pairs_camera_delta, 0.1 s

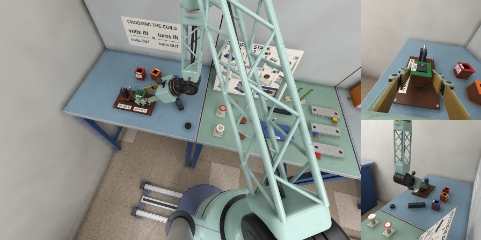R -227 -140 913, -82 9 57, 22 -86 46, 72. Camera 817, 0 -47 -88

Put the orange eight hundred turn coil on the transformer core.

position x=+5 y=-1 z=-3
